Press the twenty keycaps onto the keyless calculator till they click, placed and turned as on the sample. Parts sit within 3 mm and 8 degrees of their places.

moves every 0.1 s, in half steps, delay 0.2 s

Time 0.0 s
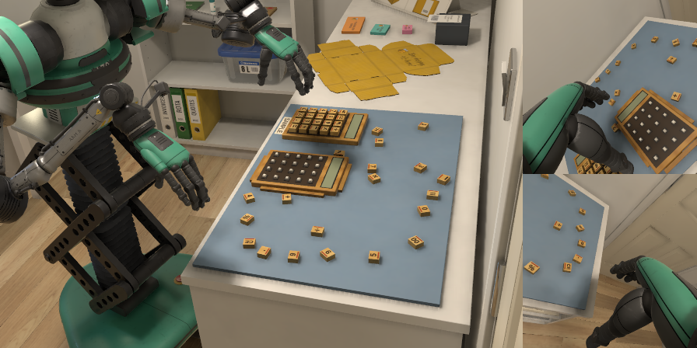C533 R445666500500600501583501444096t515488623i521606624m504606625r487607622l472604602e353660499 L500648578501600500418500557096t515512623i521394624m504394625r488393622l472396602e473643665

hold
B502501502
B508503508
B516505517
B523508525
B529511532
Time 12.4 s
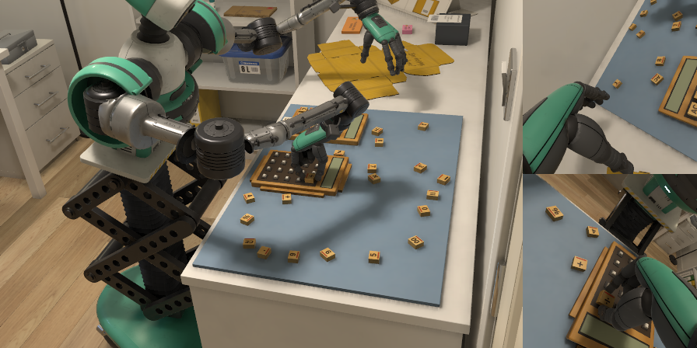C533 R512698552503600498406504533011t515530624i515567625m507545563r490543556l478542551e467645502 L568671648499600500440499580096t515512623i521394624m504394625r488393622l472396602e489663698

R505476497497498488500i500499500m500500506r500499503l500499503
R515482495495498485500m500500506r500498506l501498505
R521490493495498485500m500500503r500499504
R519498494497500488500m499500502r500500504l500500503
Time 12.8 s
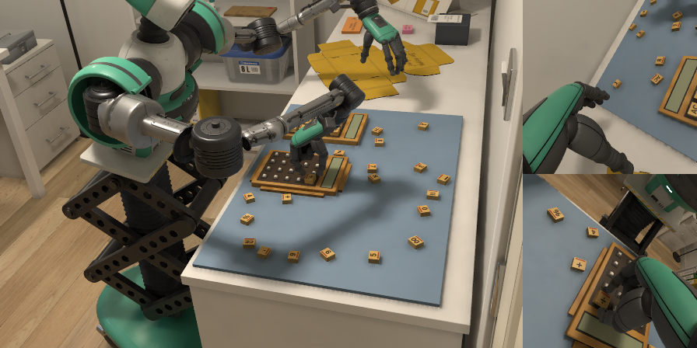C533 R513694552510599496406511533015t515526624i515568625m507545568r490542559l478540554e466643501 L568671648499600500440500580096t515512623i521394624m504394625r488393622l472396602e489663698

R511504495499500494500m499500502r500500502l500500502
R503508497r500500502l500500502
R500512500m500500502r500500502
R498516500m500500502r500500502
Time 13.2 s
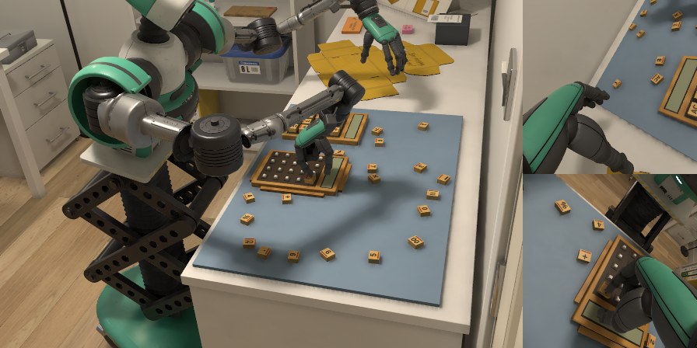C533 R516694551517598494407518532015t514526624i515568625m506544571r490541564l478540558e466641501 L568671648499600500440499580096t515512623i521394624m504394625r488393622l472396602e489663698

R500522500i500501500r500499501
R502526500m500500502r500499501
R504526499i499505502
R505522497m500499501
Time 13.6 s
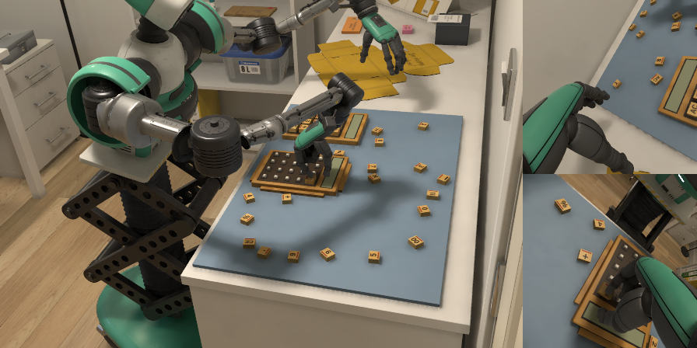C533 R516695551516598494407517532013t514526624i516564624m506544573r490541566l478539559e466642501 L567671648500600500440500580096t515512623i521394624m504394625r488393622l472396602e489663698

R505506497i498507503
R505492497i498508503
R502480500i498508502e497484495
R494470501i499506501
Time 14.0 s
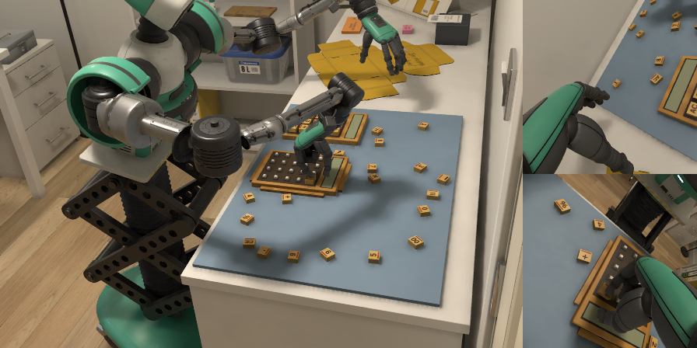C533 R516695551516599494407517532013t514526624i515565625m506543574r490540566l478539559e467643501 L568672648499600500440500580096t515512623i521394624m504394625r488393622l472396602e489663698

R494476501i500500499
R496490501i501497499
hold
hold
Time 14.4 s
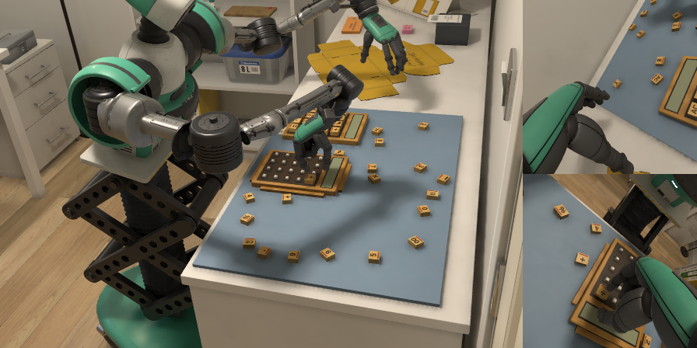C533 R515691551517598494407518532016t514526624i514571626m506543574r490540566l478539559e466640500 L568671648500600500440500580096t515512623i521394624m504394625r488393622l472396602e489663698

R506488492502514500500t501499500
R514476482502532502500
R525474468503548503500
R537478455503558503500t500499500
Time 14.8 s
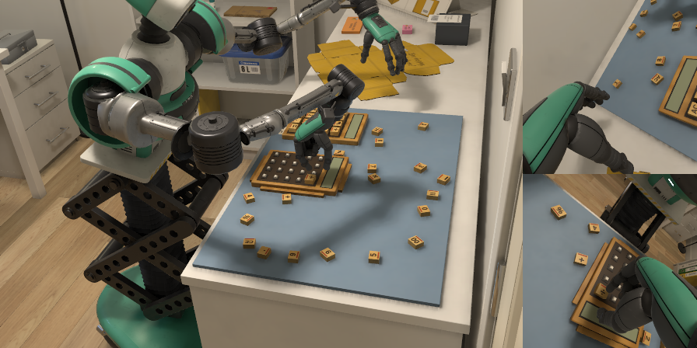C533 R516689550516598493409517538015t515526624i515569626m506543574r490540566l478539559e466640500 L568671648499600500440500580096t515512623i521394624m504394625r488393622l472396602e489663698

R550482440503570505500e489492486
R560486429505580505500e489492486
R566490419507588503500e488496484
R570496412506594501500e488500484
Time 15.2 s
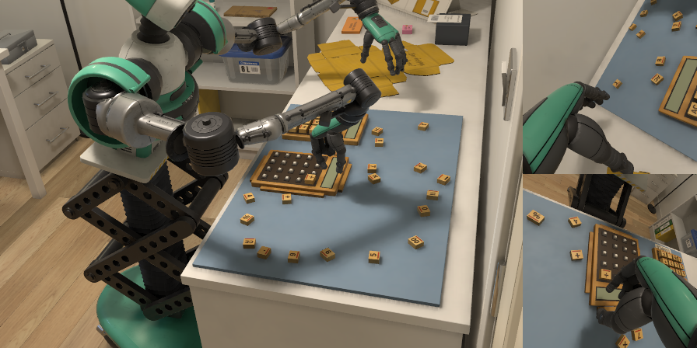C533 R525685540508599490435513575016t515525624i515569626m506543574r490540566l478539559e464639497 L568671648500600500440500580096t515512623i521394624m504394625r488393622l472396602e489663698

R573500406506598501500e489502486
R575504405508600500500e492504490
R575512405508598498500e490506490
R572516410505594497500e490506492
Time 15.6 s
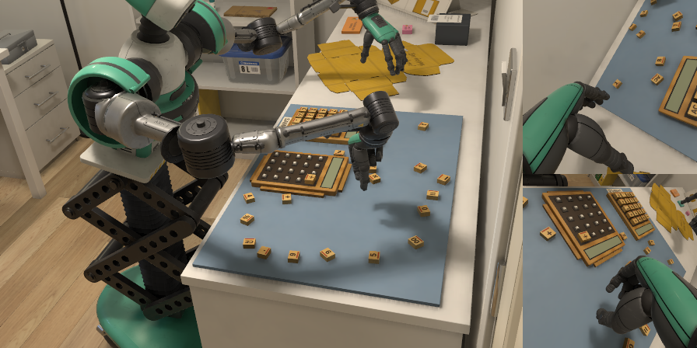C533 R539684521500600492497508600016t515525624i515569626m506543574r490540566l478539559e462638495 L568671648500600500440500580096t515512623i521394624m504394625r488393622l472396602e489663698

R565522418505588495500e492508490
R557524428505582495500
R548532438503570495500
R538536452501560494500
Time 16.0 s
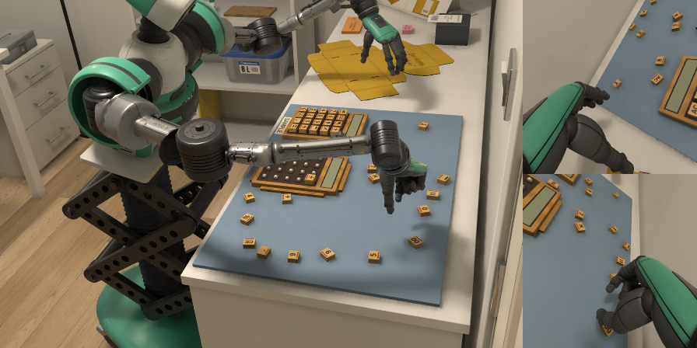C533 R554688503497600498559503580016t515525624i515569626m506543574r490540566l478539559e461639494 L568671648500600500440500580096t515512623i521394624m504394625r488393622l472396602e489663698

R526540470499546496500
R516538482499534496500
R506526492499518496500
R502510498500506498500
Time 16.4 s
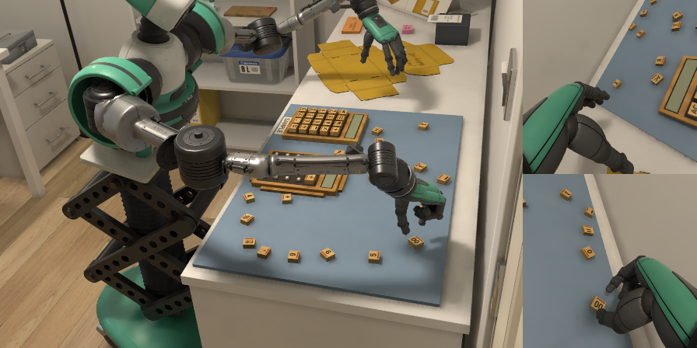C533 R561695494499600500586501551016t515525624i515569626m506543574r490540566l478539559e460642492 L568671648499600500440499580096t515512623i521394624m504394625r488393622l472396602e489663698

hold
hold
R500512502
R498524500
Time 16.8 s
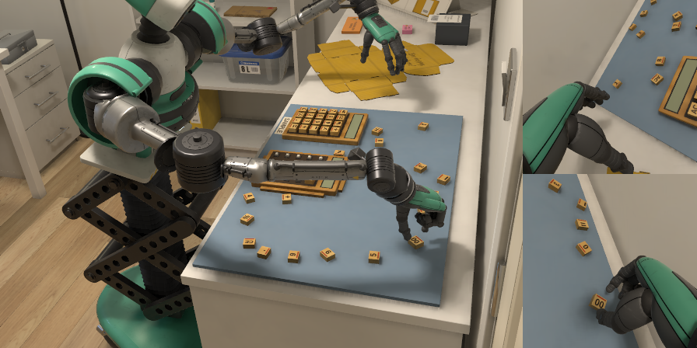C533 R561697494500600500589500546016t515525624i515569626m506543574r490540566l478539559e459644491 L568671648500600500440499580096t515512623i521394624m504394625r488393622l472396602e489663698

R498528500
R500522500t500503500i500496500
R500512500t500505500i500494500
Rt500505500i500494500
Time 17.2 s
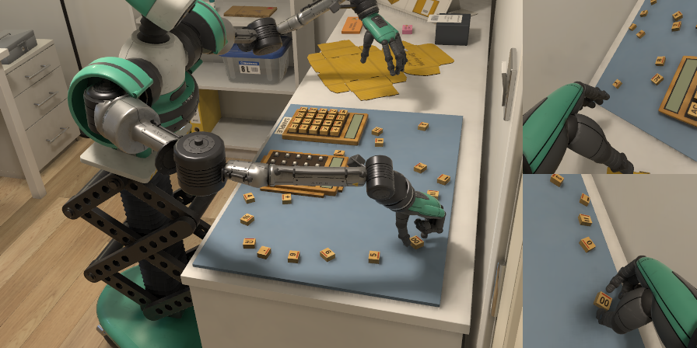C533 R561702494500600500589500546016t515525624i515568626m506543574r490540566l478539559e459646492 L568671648499600500440499580096t515512623i521394624m504394625r488393622l472396602e489663698

Rt500505500i500493500
Rt500504500i501493500
Rt500503499i501495498
Rt500509497i501491496m500500498r500500498l501500499
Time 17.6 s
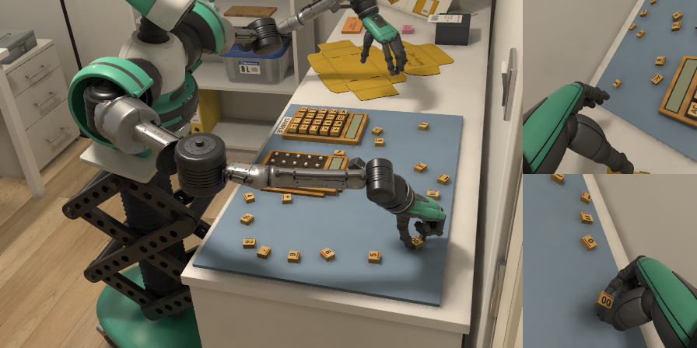C533 R561703494500600500589500546009t515529625i515563626m506543574r490540566l478539559e459646492 L568671648499600500440499580096t515512623i521394624m504394625r488393622l472396602e489663698

Rt501514495i502487494m500500497r500500497l501500497
R500500500t502515495
Ri502487496m500500497r500500497
R498498502500498500500m500500497r500500497l500500498
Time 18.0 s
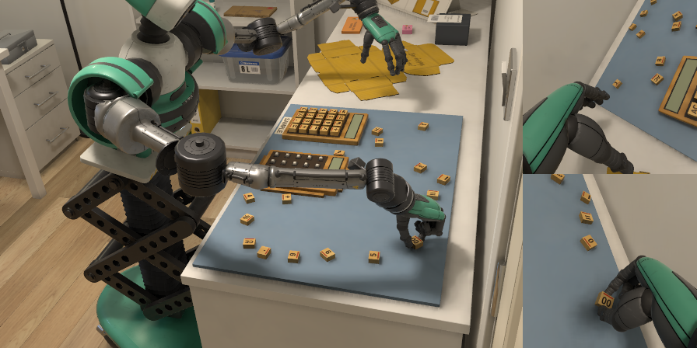C533 R561703494500600500589500546007t515530624i516561625m506543572r490540564l479539557e459646492 L568671648499600500440499580096t515512623i521394624m504394625r488393622l472396602e489663698

R494484508500490500500t501514496m500500497l500500498
R487470515500480500500m500500497r500500497l500501498
R478464528498470500500
R466468539498462500500i502486495m500500497r500501497l500501498e486484485
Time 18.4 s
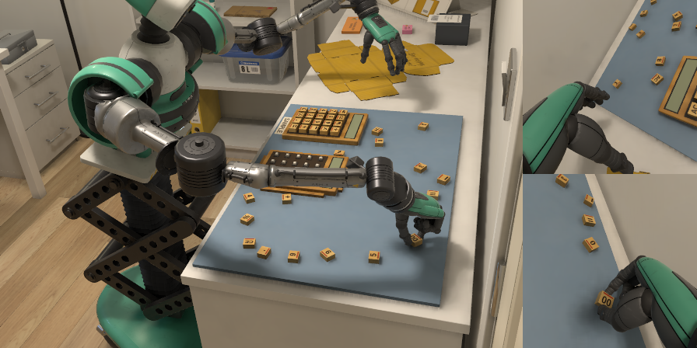C533 R561701495500600500586500550007t515531624i515561625m506544569r490540561l479540555e459646492 L568671648499600500440499580096t515512623i521394624m504394625r488393622l472396602e489663698

R455472553498454500500e481486482
R445474564500448502500m500500497r500501498l500501498e481490482
R435478576500442502500
R429480584498436502500
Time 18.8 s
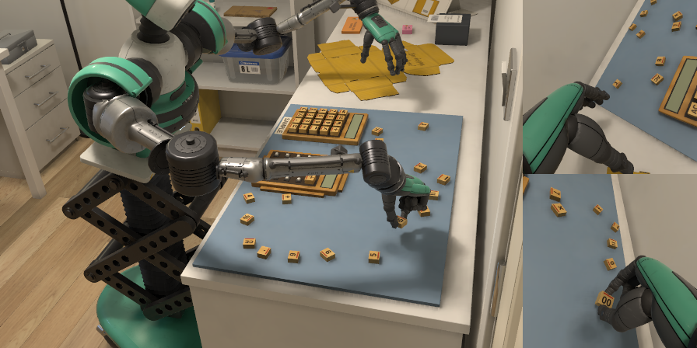C533 R553695504501600499568501573007t515530624i515561625m506544566r490541558l478541553e456643489 L568671648499600500440500580096t515512623i521394624m504394625r488393622l472396602e489663698

R422484591498432502500m500501498r499501499l500501499
R416486599498430502500e493498495
R411490604500426502500e500498500
R411492606498424502500r500502499e508500506
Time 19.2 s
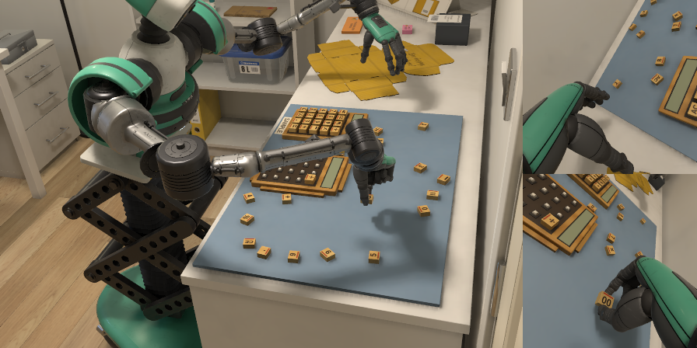C533 R538691522501600498528502596007t515530624i515561625m506544563r490541557l478542551e452643486 L568671648499600500440499580096t515512623i521394624m504394625r488393622l472396602e489663698

R409498607498424502500e517504513
R411498606498424502500e520504518
R413500604498426502500e528504524
R416504599498428502500e534504531
